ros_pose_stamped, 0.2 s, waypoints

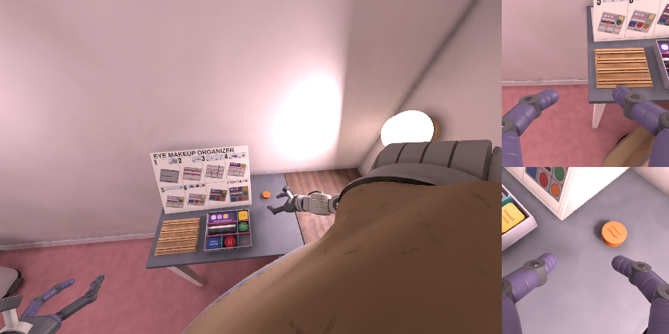R 292 -393 79, 70 11 -70, 16 -99 0, 53, tips 0 -35 146, 0 34 147. L 389 215 260, 62 -44 -64, -58 -81 0, 52, tips 0 34 146, 0 -34 146. Base. Head -41 48. Camera 70 -53 754, 50 -44 -74, -66 -75 0
right_pose: {position: {x: 0.2922, y: -0.3930, z: 0.0788}, orientation: {x: -0.920, y: -0.073, z: -0.384, w: 0.032}}
right_gripper: {position: 0.0526}
right_thumb: {thumb_x: 0.0000, thumb_y: -0.0353, thumb_z: 0.1461}
right_index: {index_x: 0.0000, index_y: 0.0339, index_z: 0.1466}
left_pose: {position: {x: 0.3890, y: 0.2145, z: 0.2605}, orientation: {x: 0.864, y: -0.276, z: 0.402, w: 0.128}}
left_gripper: {position: 0.0521}
left_thumb: {thumb_x: 0.0000, thumb_y: 0.0345, thumb_z: 0.1460}
left_index: {index_x: 0.0000, index_y: -0.0342, index_z: 0.1464}
base: {forward: 0.0000, left: 0.0000, turn_left: 0.000}
head: {pan: -0.723, tilt: 0.838}

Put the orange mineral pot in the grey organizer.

right_pose: {position: {x: 0.3582, y: -0.4240, z: 0.0715}, orientation: {x: -0.905, y: -0.070, z: -0.418, w: 0.032}}
right_gripper: {position: 0.0524}
right_thumb: {thumb_x: 0.0000, thumb_y: -0.0346, thumb_z: 0.1462}
right_index: {index_x: 0.0000, index_y: 0.0345, index_z: 0.1466}
left_pose: {position: {x: 0.3896, y: 0.2155, z: 0.2603}, orientation: {x: 0.864, y: -0.275, z: 0.401, w: 0.127}}
left_gripper: {position: 0.0522}
left_thumb: {thumb_x: 0.0000, thumb_y: 0.0346, thumb_z: 0.1460}
left_index: {index_x: 0.0000, index_y: -0.0339, index_z: 0.1464}
base: {forward: 0.0001, left: -0.0001, turn_left: 0.001}
head: {pan: -0.720, tilt: 0.838}
